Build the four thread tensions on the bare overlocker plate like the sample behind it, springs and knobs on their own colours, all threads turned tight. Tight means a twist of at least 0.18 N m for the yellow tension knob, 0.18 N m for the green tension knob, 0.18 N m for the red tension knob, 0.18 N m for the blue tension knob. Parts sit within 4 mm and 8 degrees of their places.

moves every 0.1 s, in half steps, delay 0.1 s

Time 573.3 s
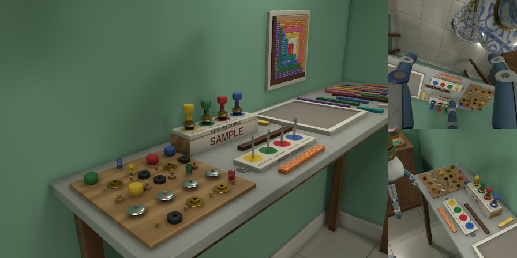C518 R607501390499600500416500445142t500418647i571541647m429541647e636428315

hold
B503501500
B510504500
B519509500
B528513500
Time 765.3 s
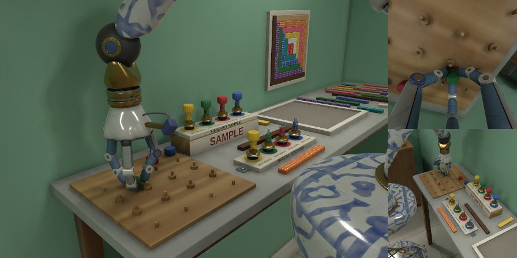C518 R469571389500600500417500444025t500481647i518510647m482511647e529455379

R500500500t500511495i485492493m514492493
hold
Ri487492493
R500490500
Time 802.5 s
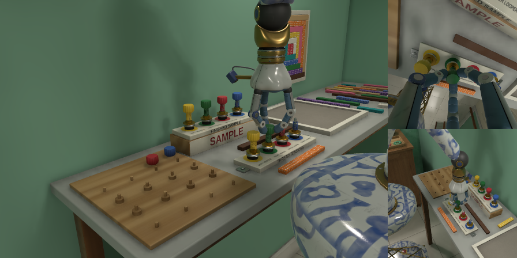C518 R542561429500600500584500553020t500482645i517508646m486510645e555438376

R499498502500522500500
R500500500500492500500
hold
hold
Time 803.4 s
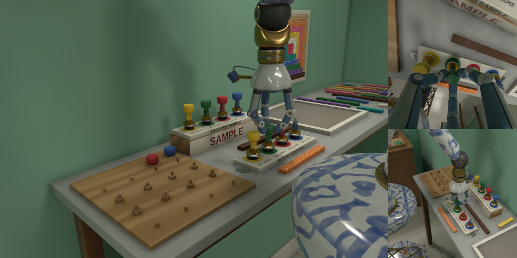C518 R542561429500600500587500549020t500482645i517508646m486510645e554438375

R499498502500524500500
R499500502500518500500
R499500502500514500500t501518490i472492484m519480484
R500500500501510498500
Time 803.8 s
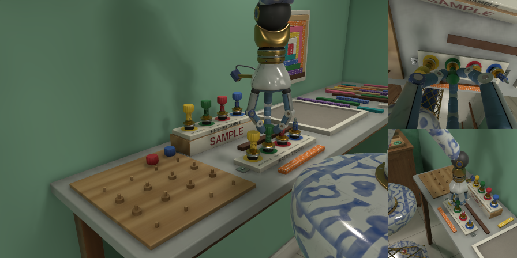C518 R542561429500600499594500535020t500482645i517508646m486510646e553438375

R500498500501510498500
R500500500500500500500
Rt501518490i472493484m518478484
hold
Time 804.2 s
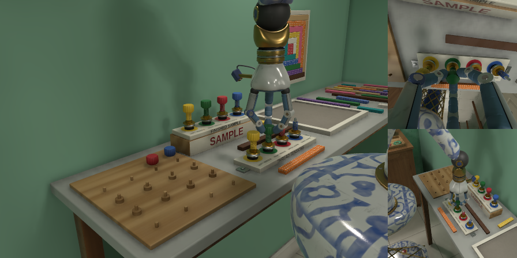C518 R542561429500600500595500532020t500482645i517508646m486511645e553438375

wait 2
R500496500t501516492i475493486m516481487
R499494502t500507497i489497496m507492496
Rt500499500i500501500m499500500
Rt500499500i501501500m499500500
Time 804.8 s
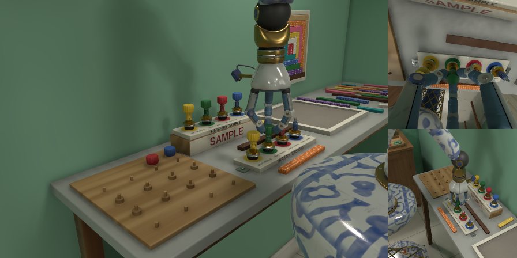C518 R542561429500600500594500533021t500482645i517508646m485511646e553438375

Rt500498500i501501500m499500500
Rt500498500i502501500m499500499
Rt500497500i503502500m498501499
Rt500498500
hold
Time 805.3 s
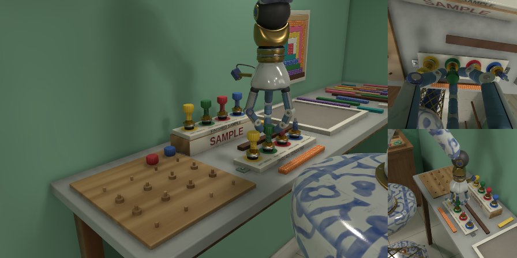C518 R542560429500600500595500532027t500478646i520510646m483512646e553438375

Rt500499500i501501500m497500500
R500496500t500498500i500501500
R501486498t500498501i500502500m497500501
R500478500500498500500
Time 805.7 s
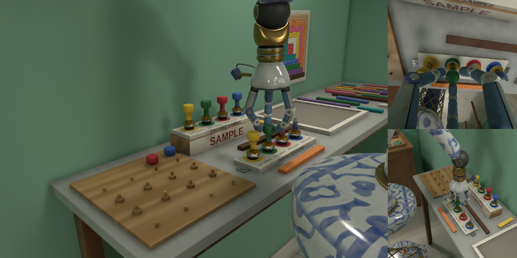C518 R542560429500600500595500532032t500476646i521511646m480513646e553438375

R494474498500490500500
R478476497500472500500
R448486492500442500500
R420494487500414500500
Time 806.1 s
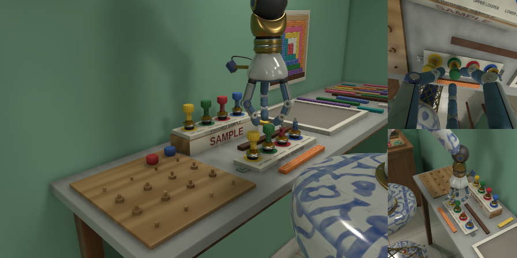C518 R539555428500600500589500545034t500475647i521513646m478513647e555436372

R397500482498402499500
R387500478498398499500
R385502479499398502500
R386500480499398502500
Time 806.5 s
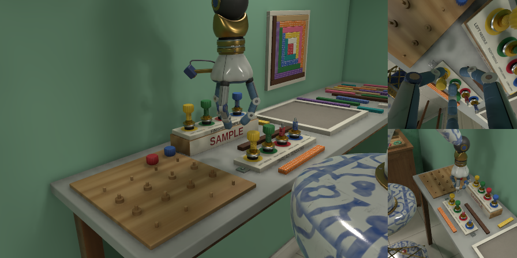C518 R517554425501600500539500592034t500475647i521513646m478513647e550438372

R386500480499398502500
R385502479499398502500
R385506479499398502500
R389516479500400500500
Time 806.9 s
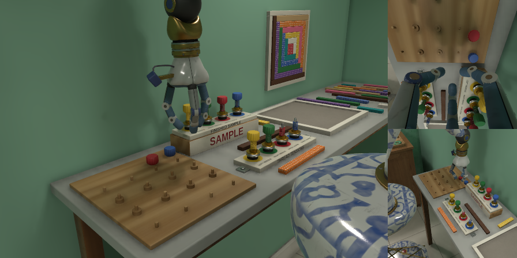C518 R493555421501600500467501594034t500475647i521513646m478513647e542443376

R403540484500404500500
R425556486499418502500
R457552493499450502500
R483534496501478503500
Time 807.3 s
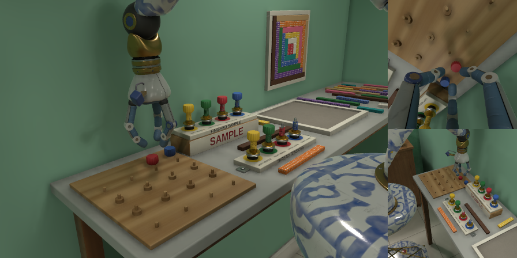C518 R475563417501600500417501556034t500475647i521513646m478513647e532454381

R498516499
hold
R502500501500500500500
hold
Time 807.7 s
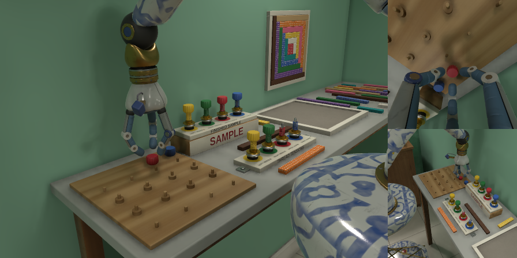C518 R474566417501600500414500552034t500475647i521513646m478513647e530456383

hold
R500506500
R501512498
R501516498
R500518500
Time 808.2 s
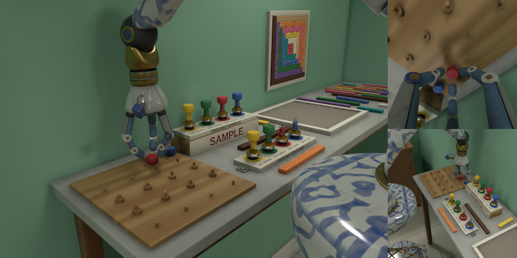C518 R474568417501600500414501552034t500475647i521513646m478513647e530457383

R500516500
R500510500t500503500i498499500m502498500
R500504500t500509500i494496500m507496500
R500504500t500504500i497498500m503498500
